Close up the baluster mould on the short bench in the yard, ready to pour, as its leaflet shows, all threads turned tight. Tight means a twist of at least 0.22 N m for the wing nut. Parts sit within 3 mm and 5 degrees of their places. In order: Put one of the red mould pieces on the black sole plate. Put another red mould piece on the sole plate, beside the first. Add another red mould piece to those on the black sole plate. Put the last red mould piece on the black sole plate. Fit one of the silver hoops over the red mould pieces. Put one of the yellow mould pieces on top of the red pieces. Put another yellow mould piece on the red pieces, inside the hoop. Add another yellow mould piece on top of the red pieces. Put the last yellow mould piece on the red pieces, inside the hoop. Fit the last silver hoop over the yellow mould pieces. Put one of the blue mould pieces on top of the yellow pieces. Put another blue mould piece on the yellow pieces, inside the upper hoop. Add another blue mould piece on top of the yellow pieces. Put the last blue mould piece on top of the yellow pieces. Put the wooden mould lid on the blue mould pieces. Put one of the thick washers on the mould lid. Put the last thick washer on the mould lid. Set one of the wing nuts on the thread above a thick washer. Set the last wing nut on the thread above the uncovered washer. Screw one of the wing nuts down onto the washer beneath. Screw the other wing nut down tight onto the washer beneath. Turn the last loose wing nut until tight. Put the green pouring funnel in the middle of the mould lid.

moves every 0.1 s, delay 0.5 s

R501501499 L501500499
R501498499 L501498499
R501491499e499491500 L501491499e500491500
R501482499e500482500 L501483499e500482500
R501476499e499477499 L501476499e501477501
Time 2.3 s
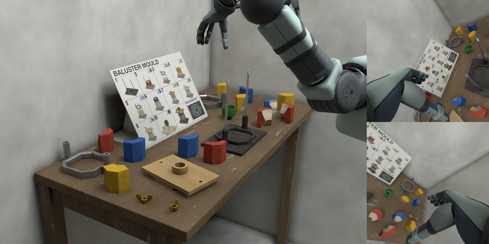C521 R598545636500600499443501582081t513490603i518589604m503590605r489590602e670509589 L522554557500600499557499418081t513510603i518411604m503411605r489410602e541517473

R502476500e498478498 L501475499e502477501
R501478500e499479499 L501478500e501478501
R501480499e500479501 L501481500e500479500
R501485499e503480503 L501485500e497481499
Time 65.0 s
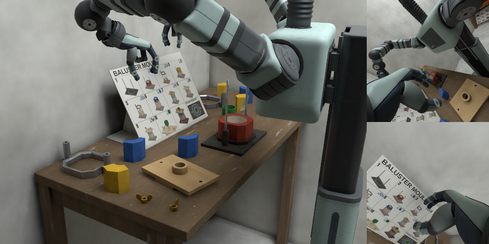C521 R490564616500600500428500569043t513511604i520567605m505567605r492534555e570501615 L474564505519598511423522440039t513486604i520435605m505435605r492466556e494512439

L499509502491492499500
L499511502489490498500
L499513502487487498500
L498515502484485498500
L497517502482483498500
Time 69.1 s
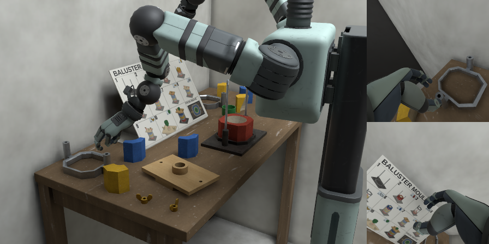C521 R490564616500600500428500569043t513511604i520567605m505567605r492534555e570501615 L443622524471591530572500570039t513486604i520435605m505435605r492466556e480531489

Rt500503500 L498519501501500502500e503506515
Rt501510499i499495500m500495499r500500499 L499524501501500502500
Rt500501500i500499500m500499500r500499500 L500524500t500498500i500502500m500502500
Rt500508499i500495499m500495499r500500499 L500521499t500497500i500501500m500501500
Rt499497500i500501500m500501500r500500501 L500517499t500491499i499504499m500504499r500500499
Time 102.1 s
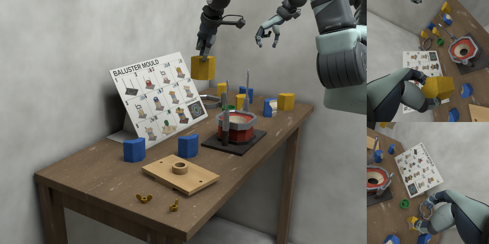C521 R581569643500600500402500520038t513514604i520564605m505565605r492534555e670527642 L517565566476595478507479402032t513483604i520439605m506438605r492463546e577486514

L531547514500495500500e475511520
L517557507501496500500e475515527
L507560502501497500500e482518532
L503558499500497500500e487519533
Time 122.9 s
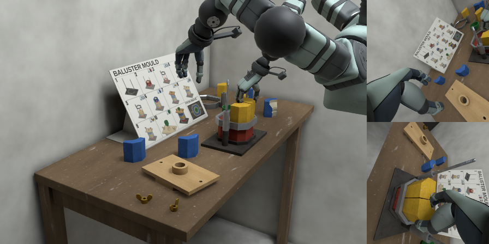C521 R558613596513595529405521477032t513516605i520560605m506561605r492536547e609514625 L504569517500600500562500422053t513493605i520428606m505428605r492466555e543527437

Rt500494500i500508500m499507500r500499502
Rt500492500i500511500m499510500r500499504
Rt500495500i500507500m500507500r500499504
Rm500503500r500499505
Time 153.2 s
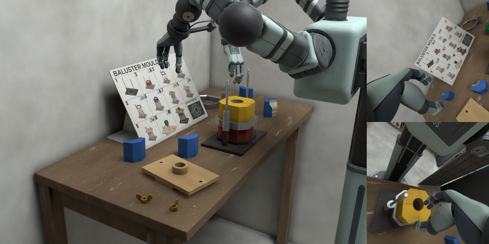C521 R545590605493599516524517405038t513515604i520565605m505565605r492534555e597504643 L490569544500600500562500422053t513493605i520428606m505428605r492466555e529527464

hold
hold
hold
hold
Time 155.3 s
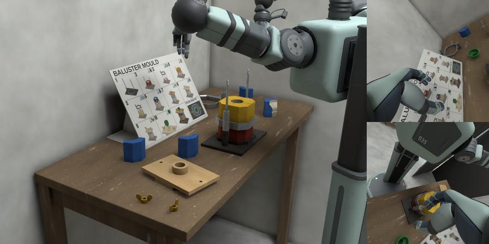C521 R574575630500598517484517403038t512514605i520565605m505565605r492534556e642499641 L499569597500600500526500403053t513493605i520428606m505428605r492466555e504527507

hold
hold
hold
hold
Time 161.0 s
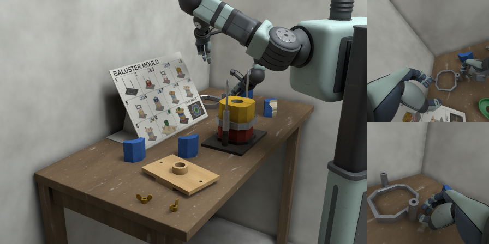C521 R555636683444581516527499596005t513532602i520550604m505549604r492534554e632565656 L524590663519598502517499401038t513486604i520435605m505435605r492466556e508524571

R522500497500494500500t500498501 L503537511
R516500498500495500500 L500528502501500499500
R510500499500496500500 L499518499
R505500500 L499510499
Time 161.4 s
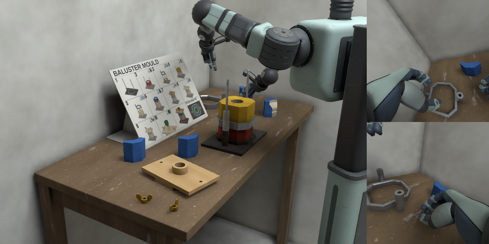C521 R566636679443581513520499598007t513530604i520550605m505549605r492534555e644562660 L532604685527596504518499402038t513486604i520435605m505435605r492466556e519536591

R503501500500499500500 L500505499
R503501499 L500502499
L500502499
hold
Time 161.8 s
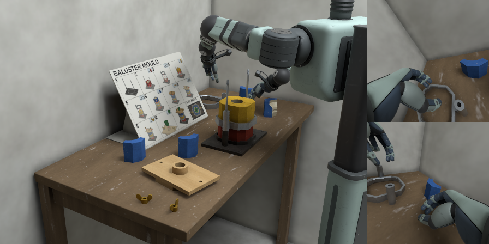C521 R576636678442581507511499599008t513529604i520549605m505549605r492534555e655558662 L535619692530595505518500402038t513486604i520435605m505435605r492466556e525549598

hold
hold
R493500501500502500500t500496500i500504500m500504500 L495496501
R486500502500504500500t500493500i500508500m500507500 L491493504
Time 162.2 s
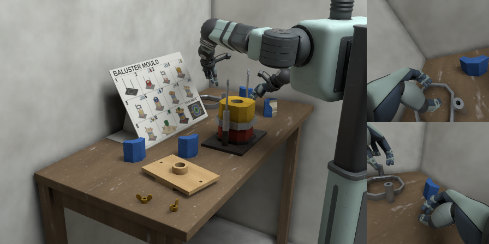C521 R577636678442581506509499600008t513529604i520549605m505549605r492534555e657556663 L534622692531595506518500402038t513486604i520435605m505435605r492466556e525551599

R481500502500505500500t500490500i500511500m500510500 L489492506
R479500502500506500500t500489500i500511500m500511500 L490493505
R478500503500507500500t500491500i500509500m500509500 L495496502
R478500503500507500500 L499499500
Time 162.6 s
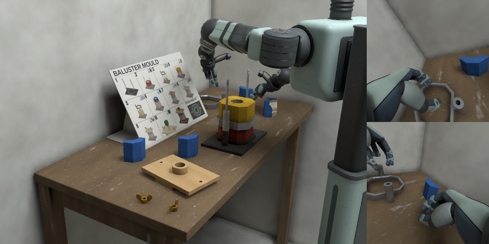C521 R577636678442581506509499600008t513529604i520549605m505550605r492534555e657556663 L534622692531595506518500402038t513486604i520435605m505435605r492466556e525551599

R479500502500506500500
R479499502500506501500
R479499503500507501500
R479500503500506500500
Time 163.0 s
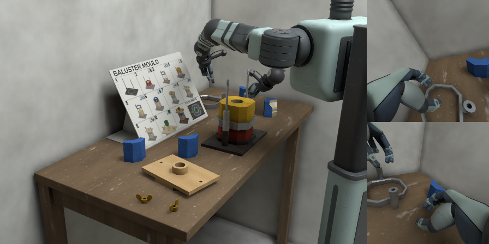C521 R569636680442581510517499599031t513518604i520561605m505561605r492534555e649560662 L530619695531595506518500402038t513486604i520435605m505435605r492466556e528551600

R482501502501504500500
R485500503501502500500
R486499504
R486499504t500502500i500498500m500499500
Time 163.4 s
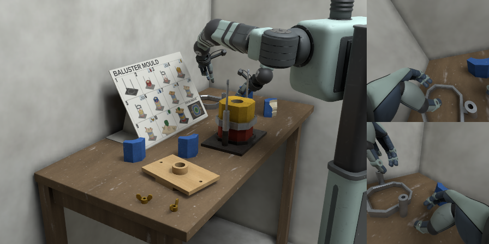C521 R560636682443581516526500596038t513514604i520565605m505565605r492534555e638564659 L530619695530595506518500402038t513486604i520435605m505435605r492466556e528551601

R488500504i500499500m500500501
R490500503t500507499i500497500m500498500
R494500501t500501500i500499500m500499500
Rt500501500
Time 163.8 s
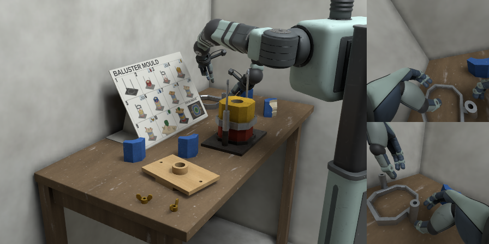C521 R552636683444581519531499595038t513514604i520565605m505565605r492534555e629566655 L530619695530595506518500402038t513486604i520435605m505435605r492466556e528551601

Rt501508499i500496499m500495499r500500499
Rt500500501i500499500m500499500r500500501
Rt500502500i500496500m500496500
Rt499503501i500494501m500495501r500500501
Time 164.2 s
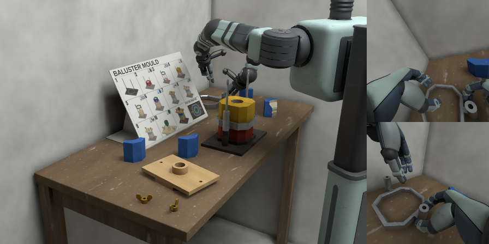C521 R547636685444581519531499595033t513518604i520563605m505564605r492534555e624566652 L530619695531595506518500402038t513486604i520435605m505435605r492466556e528551601

Ri500490500m500491500
Rt500504500i500495500
Rt500505500i500500499m500501500
Rt501505498i500497499m500499499r500500499
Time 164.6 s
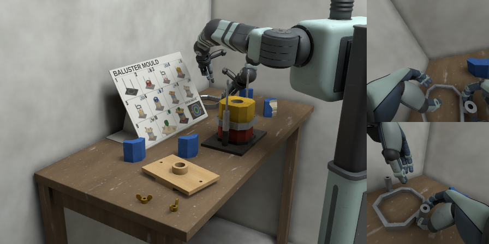C521 R547635685444581519531499595028t513521604i520561605m505561605r492534555e624566652 L530619695531595506518500402038t513486604i520435605m505435605r492466556e528551601

Rt501512496i499493498m500495498r500500498
Rt502518493i499489497m500490496r500500497
Rt502519493i498489496
Ri498490497r500500498
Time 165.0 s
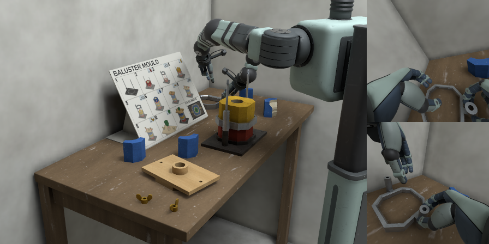C521 R547635685444581519531499595018t512523605i520554606m505554605r492534556e624566652 L530619695531595506518500402038t513486604i520435605m505435605r492466556e528551601

Rm499492497r500500498
R501500499r500500498
R504500498r500500498
R507501496
R511501494500499500500i499489496r500500498
R515501492500498500500
R519501491500497500500e519501509
R522501491500496500500r500501498
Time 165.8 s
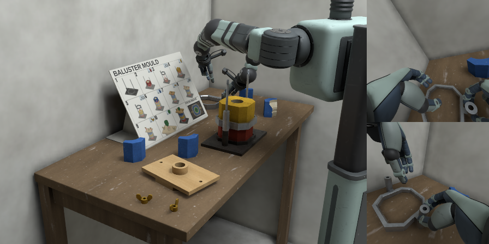C521 R547636685444581519531499595015t512526604i520553605m505554604r492534552e624566652 L530619695531595506518500402038t513486604i520435605m505435605r492466556e528551601

R524501492500495500500
R524501493500495500500
R525501494500494500500
R525501496500493500500t501518494r500501499
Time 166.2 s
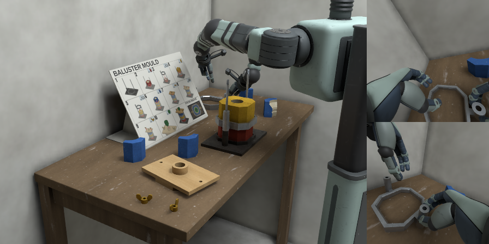C521 R550636683444581518530499595014t513526604i521553605m505553604r492534549e627566654 L530619695531595506518500402038t513486604i520435605m505435605r492466556e528551601

R525501497499493500500
R525501498499493500500 L501501498
R522501498500493499500 L504503495500499500500
R519501499500494499500 L508506492
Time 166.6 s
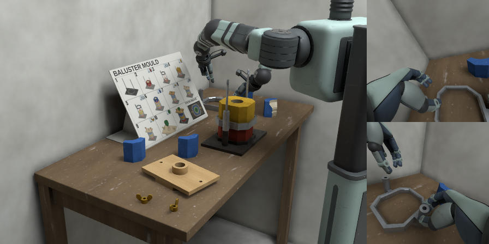C521 R560636680443581515524499597014t513526604i521553605m505553604r492535548e637564658 L530619695531595506518500402038t513486604i520435605m505435605r492466556e528551601

R513501500500496500500 L509507492500499500500
R508501500500497500500 L508506493
R505501500500498500500 L505505495500499500500
R504501500 L503503496
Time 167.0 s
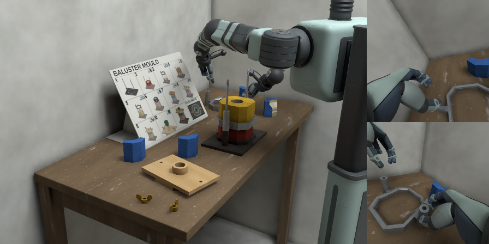C521 R569636679441581509515500599014t513526604i521553605m505553604r492536547e649559662 L530619695531595506518500402038t513486604i520435605m505435605r492466556e528551600

R503501500
R502501500500499500500 L501501499
L501501499
R501501499
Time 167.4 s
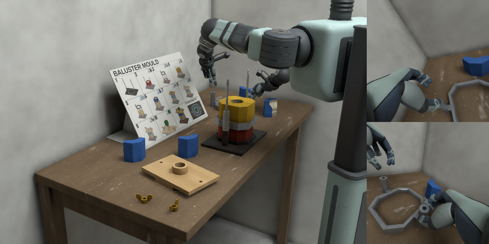C521 R575636678441581505508499600014t513526604i521553605m505553604r492536547e656556663 L533621692530595506519500402038t513486604i520435605m505435605r492466556e525550599

hold
hold
L499507496500498500500
Rt501516494m500493497 L498513494500497500500
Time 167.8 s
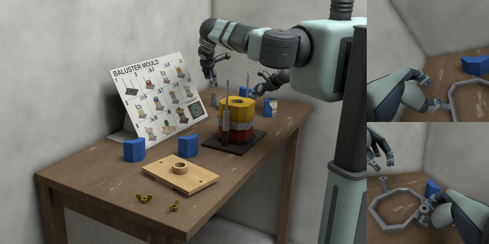C521 R577636679441581504506500600014t513526604i521553605m505553604r492536547e657555663 L534622691530595506520500402038t513486604i520435605m505435605r492466556e524550598

L498518493500497500500
Rm500494498 L498519495500497500500
Rt501516495i497489497 L499519497
L500518498t500498500i500501500m500501500
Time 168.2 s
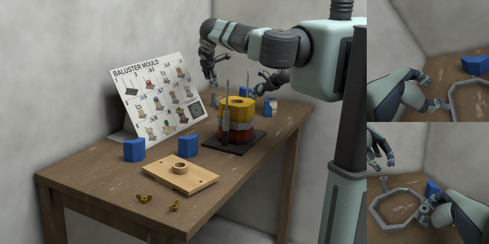C521 R577636679441581503505500600014t513526604i521553605m505553604r492536547e658555663 L534622691530595506521500402038t513486604i520435605m505435605r492466556e524550598

Rt501515495 L500516499t500499500m500502500
L500513499t500495500i500502500r500500499
L500507499t500499500i500501500m500501500
hold
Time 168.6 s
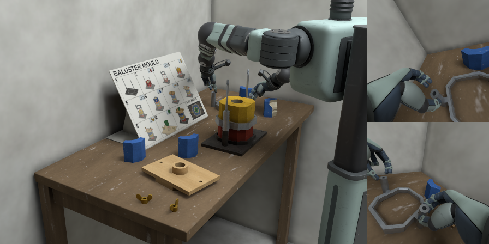C521 R577636679441581504506500600014t513526604i521553605m505553604r492536547e658555663 L533630689530595507525500403038t513486604i520435605m505435605r492466556e523553597

Lt500494499i500503500m500503499
Lt500499500i500501500m500501500
Lt500497500i500504500m500504500r500500501
Lt500496501i500506501m500506501
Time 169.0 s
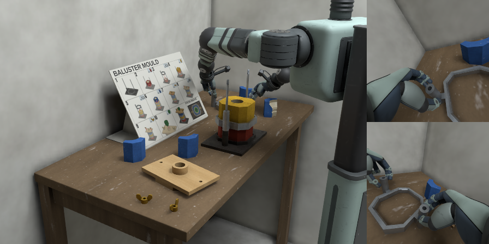C521 R577636679441581504506500600014t513526604i520553606m505553605r492536547e658555663 L532636689530595507525500403034t513483604i520437605m505437605r492466555e524558598

Lt500492500i500509500m500510500
Lt500493500i500508500m500508500
Lt500494499i500503499m500503499r500500499
Lt501489497i499505498m500503498r500500497
Lt501484494i499507497m500506497
hold
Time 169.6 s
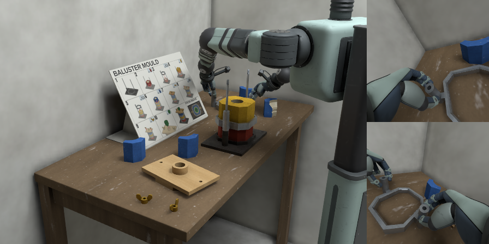C521 R577636679441581504506500600014t513526604i520553606m505553605r492536547e658555663 L533636689530595507525500403024t513479605i520442606m505442605r492466556e524558598

Lt501485495i499509498m500507498r500500498
R501500499 Lr500500498
R501495499 L500494499t502485495i498508498m499507497r500500498
R501488500 L501487499r500500498
R501477500 L500477498500499500500
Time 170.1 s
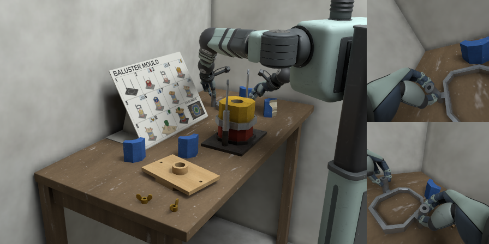C521 R577636679441581504506500600014t513526604i520553606m505553605r492536547e658555663 L533636689530595507525500403015t513474604i520446605m505447605r492466554e524558598

R502470499501498500500e511486500 L500470495500497500500r500500498e491480493
R504463498501494500500 L502462490500494500500e486476488
R508460497500491500500 L505459483500492500500e484470484
R511459494500489500500 L508458478500490500500r500499498e485467482
R513459493500488500500 L509459474500488500500
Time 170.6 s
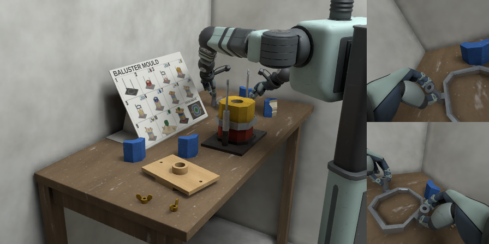C521 R577634679441581503505500600014t512526604i520553606m505553605r492536547e658554663 L533634689530595507525500403015t513474604i520447605m505447605r492466551e524556598

R513461492500487500500 L511461471500487500500
R514462492500486500500 L512462469499486500500
R514463491500486500500 L513463468499486500500r500499499
R514463491500486500500 L514463467500486500500
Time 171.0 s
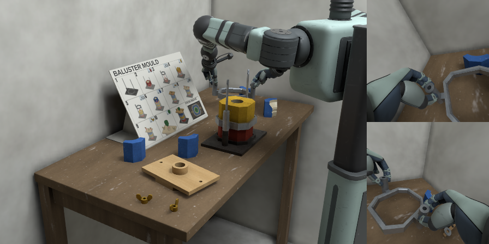C521 R578619678441581499498499600014t512526604i520553606m505553605r492536547e666546662 L534619685530595510532500405015t513474604i520447605m505447605r492466549e518546593

R513463490500486500500e529493486 L515464466500485500500
R513463490500486500500e525497487 L515464466499485500500
R513464490500486500500e522495487 L517464467499486500500
R512464489500486500500e518493488 L518464467499486500500e523461490
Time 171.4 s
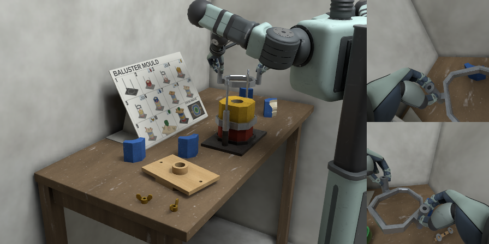C521 R584602675442581488479499598014t512526604i520554606m505553605r492536547e680537658 L538602674527595515549500413015t513474604i520447605m505447605r492465547e514532585

R511465488500487500500 L518466467499487500500e532453485
R511466487500488500500 L517467468499488500500e537452479
R511470487500490500500 L516471471499490500500e535459477
R509475488500493500500 L513476475499492500500t500484495m501505498e528471480
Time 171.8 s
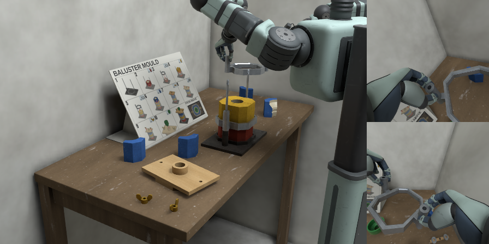C521 R589586671446581477460500591014t512526604i520554606m505553605r492536547e693533652 L545586661524595521566500425014t513474604i520447605m505448604r492464546e516520579

R507484491500495500500 L510484481499494500500
R505491493500496500500 L507492486499496500500
R503496496 L503497492
hold
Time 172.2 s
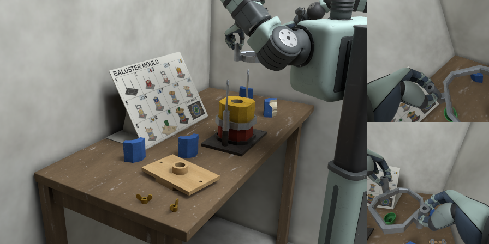C521 R594571666451581466443499582014t512526604i520554606m505553605r492536547e699531648 L552571648519595525579500439014t513474604i520447605m504448604r492464546e528501573

L499500498500500500500
hold
L500501498
L500501498 B497500508
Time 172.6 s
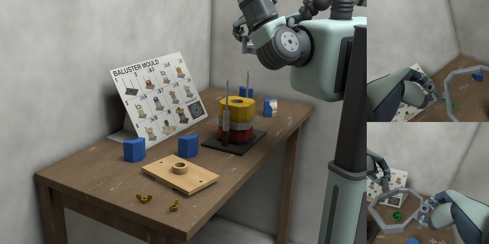C521 R597564662454581463436499577014t512526604i520554606m505553605r492536547e702529645 L557564641517595526584500446014t513474604i520447605m505448604r492464546e537492567

B493501521
B487501536
B482501548
B478501560
B476501568
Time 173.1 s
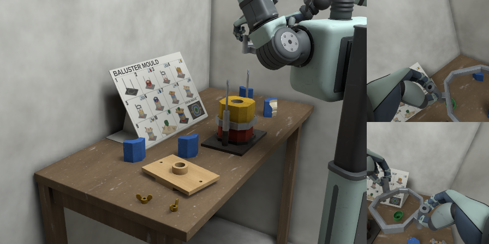C521 R598563661455581462435499576014t512526604i520554606m505553605r492536547e703529645 L557563640516595526585500447014t513474604i520447605m505448604r492464546e537492566

Rt501514495i498488495m500495498 B474501572
B474501573
B474501572
R501501500 B476501567
